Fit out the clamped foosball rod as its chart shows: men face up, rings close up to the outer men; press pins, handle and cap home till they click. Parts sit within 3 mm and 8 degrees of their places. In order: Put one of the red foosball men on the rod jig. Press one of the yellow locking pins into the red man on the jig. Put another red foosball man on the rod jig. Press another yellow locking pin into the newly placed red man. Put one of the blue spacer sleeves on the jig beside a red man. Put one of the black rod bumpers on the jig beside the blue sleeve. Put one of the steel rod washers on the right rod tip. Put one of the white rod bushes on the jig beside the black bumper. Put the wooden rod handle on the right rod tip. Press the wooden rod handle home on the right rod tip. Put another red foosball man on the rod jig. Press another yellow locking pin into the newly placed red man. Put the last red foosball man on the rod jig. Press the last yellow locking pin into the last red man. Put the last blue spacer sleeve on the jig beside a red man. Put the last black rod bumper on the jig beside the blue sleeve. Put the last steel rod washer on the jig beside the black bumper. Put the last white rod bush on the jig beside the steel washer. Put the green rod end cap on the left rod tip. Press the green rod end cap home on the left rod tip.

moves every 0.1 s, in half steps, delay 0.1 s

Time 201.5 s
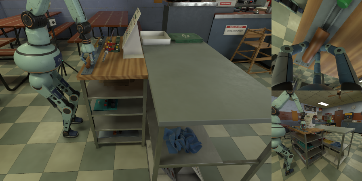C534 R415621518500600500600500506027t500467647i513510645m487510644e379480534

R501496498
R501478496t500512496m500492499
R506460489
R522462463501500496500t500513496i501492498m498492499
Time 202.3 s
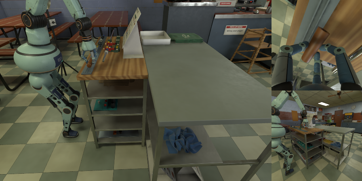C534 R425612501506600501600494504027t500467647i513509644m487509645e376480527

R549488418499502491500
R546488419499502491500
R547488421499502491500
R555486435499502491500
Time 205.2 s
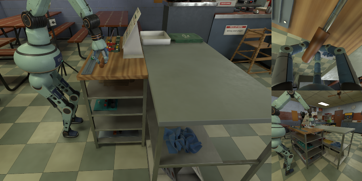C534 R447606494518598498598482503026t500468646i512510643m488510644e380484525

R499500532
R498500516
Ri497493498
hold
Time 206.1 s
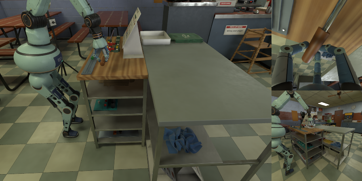C534 R447606499518598498598483503028t500467647i512511644m488511644e380483527

Rt500495500i505502500m495502500
Rt500483500i525512502m475511502
Rt500483500i527513502m472513502
Rt500490500i522510502m477510502
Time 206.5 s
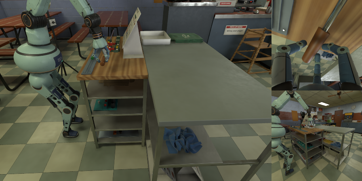C534 R447606499517598498598483503063t500452647i530519646m470519646e380483527

Rt500499500
hold
Rt500502500i502500500
hold
R499500496i501500500
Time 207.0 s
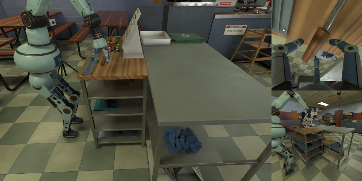C534 R447606499517598498598483503079t500451647i541524647m459524647e380483527

R503496474502498501500
R509494450504496499500
R512494438
R512494436
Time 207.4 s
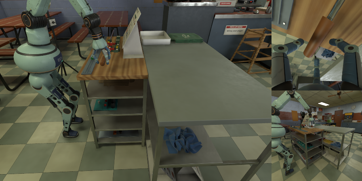C534 R449605489518598501598482504079t500452647i541524647m459524647e381486522

R512496449
R515498463
R528500480
R537502496
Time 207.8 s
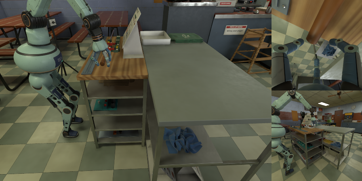C534 R453605481517598501598483504079t500452647i541524647m459524647e383490518

R529500508
R514500516
R504498518
R500498517
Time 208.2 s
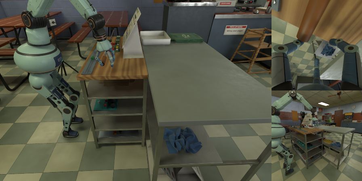C534 R457605484517598500598483504079t500452647i541524647m459524647e385492519

R500500519
R500502519
R498502523
R498502529
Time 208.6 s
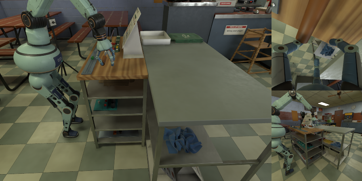C534 R457605485518598500598482506079t500452647i541524647m459524647e384490520

R497502526
hold
hold
R497502501
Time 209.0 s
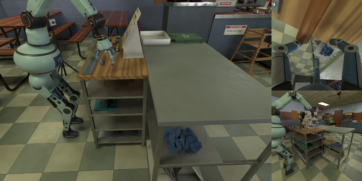C534 R457604486518598500598482508079t500452647i541524647m459524647e384490521

R493502483
R478502479t500500499
R461502484
R461500501
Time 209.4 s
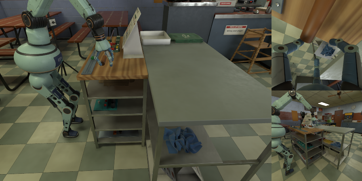C534 R452605483518598501598482505079t500452646i541524647m459524647e382489519

R473498522t500500501
R485500554t500500501
R495500579
R498500589
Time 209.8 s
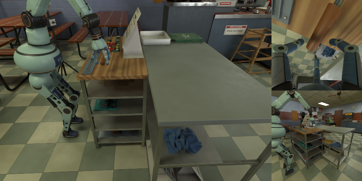C534 R448605493518598500598482504079t500452647i541524647m459524647e380484524

R496500592
R497500590
R499500585
R507500558
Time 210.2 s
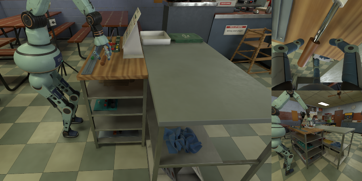C534 R448605513518598500598482504079t500452647i541524647m459524647e379481534

R513500530
R518500509
R520500499
R512502490
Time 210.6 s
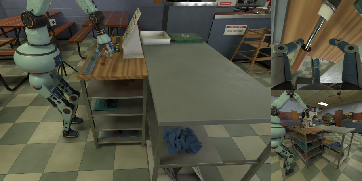C534 R451605517518598500598482504079t500452647i541524647m459524647e381482535

R505500485
R500500489
R500500494
hold
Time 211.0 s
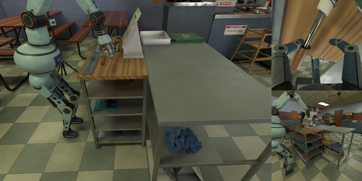C534 R452605515518598501598482503079t500452647i541524647m459524647e381482534

hold
R499500502
R497498508t500500499
R494490511
R492478510
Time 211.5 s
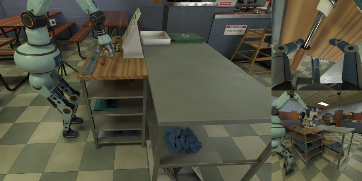C534 R452605516518598501598482504079t500452646i541524647m459524647e380481535

R494458504
R494444504499498502500t500506501i495497500m505497500
R485452524498490510500t500512501i490494500m510494500
R472468547498480518500t500512500i490494500m510494500
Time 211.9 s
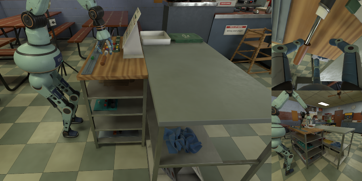C534 R450595518517599500598483505074t500455646i539522647m461523647e375476538

R468478554497478520500t500512500i490494500m511494500
R469482550498480518500t500504499i496498499m505497499
R475486540499484515500t500504500i496498500m504498500
R483490528501488509500t500503499i496498499m504498499
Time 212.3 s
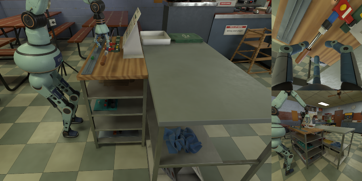C534 R443590529503600500598497521050t500467646i529517646m471517646e372474543

R491496514501494504500t500507499i492495498m508495498
Rt500501500i498499500m502499500
Ri501501501m499501501
Rt500497501
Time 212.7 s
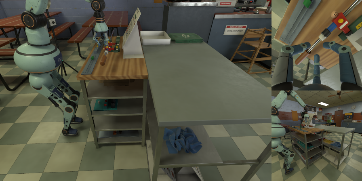C534 R441589532500600500597500525042t500471646i525514646m475514646e372474544

hold
B500501500
Rm499500500 B500504500
B500508500
B500511500
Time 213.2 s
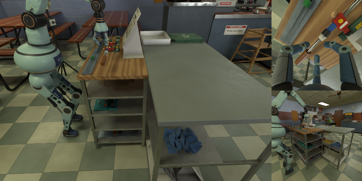C534 R441589532500600500597500525045t500469647i527516647m474516647e372474544

B500514500
B500516500
B500519500
B500522500
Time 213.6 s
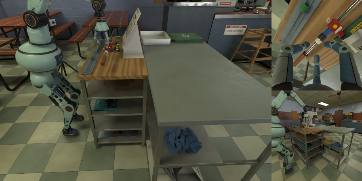C534 R441589539500600500597500525046t500469647i527516647m473516647e372474552

B501524500
B501527500
B500529500
B500531500
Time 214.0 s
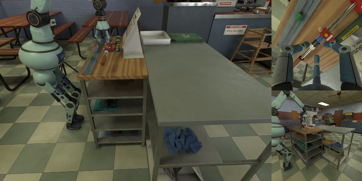C534 R441589550500600500597500525046t500469647i527516647m473516647e372474564

B500532500
B500534500
B501536500
B501537500
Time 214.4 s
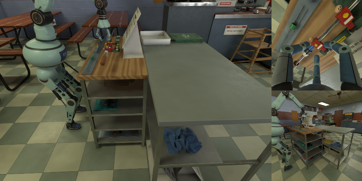C534 R440589565500600500597500525046t500469647i527516647m473516647e371474579

B500538500
B500538500
B500538500
B501539500
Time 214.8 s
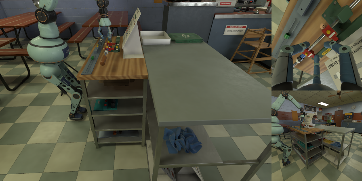C534 R440589582500600500597500525046t500469647i527516647m473516647e371474596

B501539499
B500539499
B500538500
B500537500
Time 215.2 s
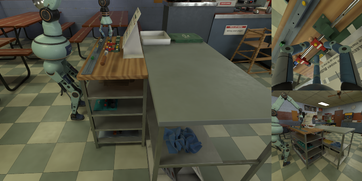C534 R439589597500600500597500524046t500469647i527516647m473516647e370474609

B500536500
B501535500
B501533500
B500532500
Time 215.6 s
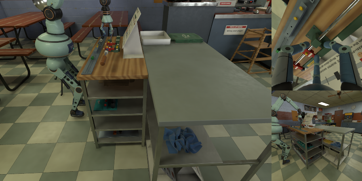C534 R439589613500600500597500524046t500469647i527516647m473516647e370474625

B500530500
B500528500
B500525500
B500523500
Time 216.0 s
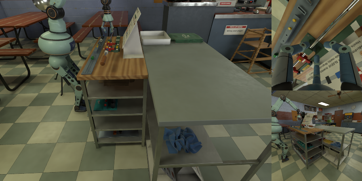C534 R438589628500600500597500524046t500469647i527516647m473516647e369474641

B500520500
B500518500
B501515500
B501512500
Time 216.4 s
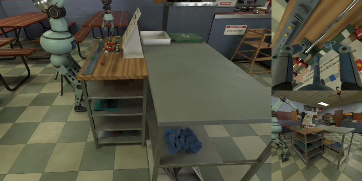C534 R438589636500600500597500524046t500469647i527516647m473516647e369474649

B500509500
B500506500
hold
hold
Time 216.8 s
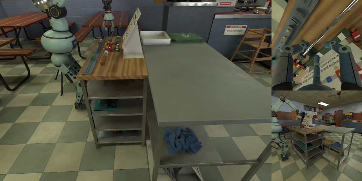C534 R438589640500600500597500524046t500469647i527516647m473516647e369474652

hold
hold
hold
R515506524500490500500
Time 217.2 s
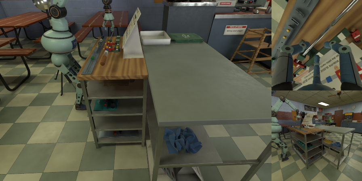C534 R438589640500600500597500524046t500469647i527516647m473516647e369474651

R530512551497478501500
R544518573497470501500
R552520585497466501500
R555522590499462502500
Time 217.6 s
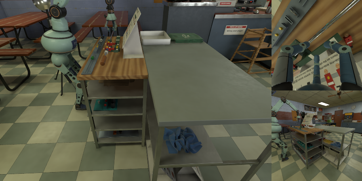C534 R446592652499600498591501541046t500469647i527516647m473516647e377479657

R556522592499460502500
R558522593499462502500
R557522591499462502500
R557524591499460502500
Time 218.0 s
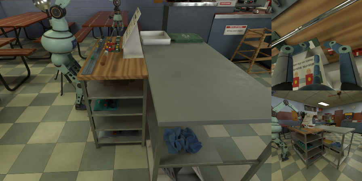C534 R458597672498600496575504566046t500469647i527516647m473516647e387490667

R559526585499460502500
R570534566499454502500
R581542542499448502500
R579546499499450502500
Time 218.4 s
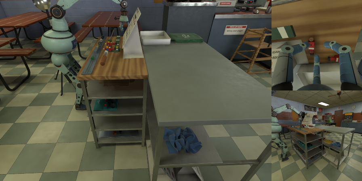C534 R473604689496600494548507587046t500469647i527516647m473516647e398510675

R570544464499456502500
R553536453501466503500
R534524463500478500500
R518512479
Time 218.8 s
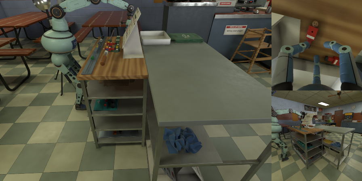C534 R486612682495600493520508598046t500469647i527516647m473516647e406529672

R505504493500498500500
hold
hold
hold
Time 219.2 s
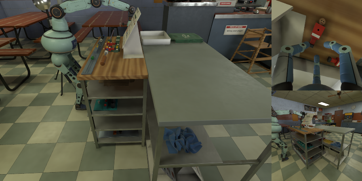C534 R487613681495600492518508598046t500469647i527516647m473516647e406531672

hold
hold
R502516494
R503534491501498498500
R501542492
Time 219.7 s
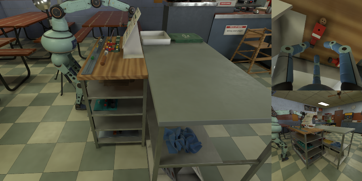C534 R487617680496600492517508598046t500469647i527516647m473516647e407532671

R500538494500498500500
R499534496
R499528497
R499516497
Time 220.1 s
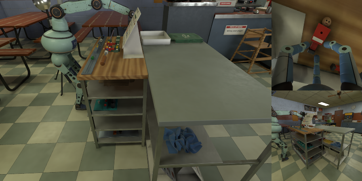C534 R487624679496600492517508598046t500469647i527516647m473516647e407536671

hold
hold
Rt500505500i496497500m505497500
hold
Rt500505500i496497500
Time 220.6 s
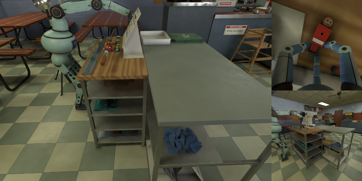C534 R487625679496600492517508598044t500470647i526515647m474515647e407536671

Rt500505500i495498500m505497500
Rt500505500i496498500m505497500
Rt500505500i495497500m505497500
Rt500499500i500499500m505497500
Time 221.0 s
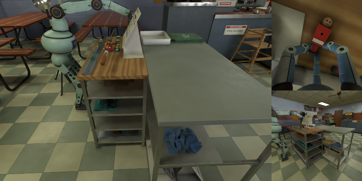C534 R487625679496600492517508598032t500476647i521513647m480512647e407536671

Rm506496499
Ri501500499m506496499
Rt500501499m506496499
hold
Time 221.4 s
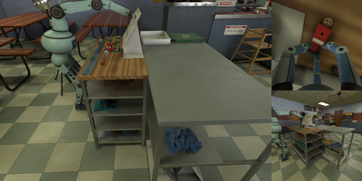C534 R487625679496600492517508598029t500474647i521512647m485509647e407536671

Rm505496500
Rm505496499
Rm506496499
Rt500501500m507495499
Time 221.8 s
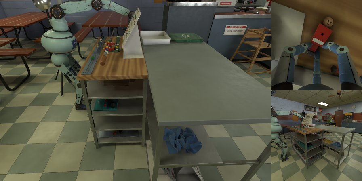C534 R487625679496600492517508598028t500474647i522513646m488508648e407536671

hold
Rm507495498
Rt500510496i490494496m511492492
Rt500518492i481489490m520487484
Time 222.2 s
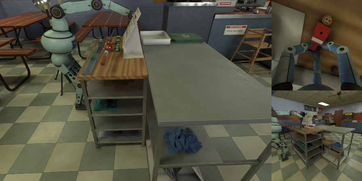C534 R487625679496600492517508598026t500472648i522513646m492506649e407536671

Rt500524489i475485485m524483478
Ri482489488m518485483
Rt500521490i484491490
hold
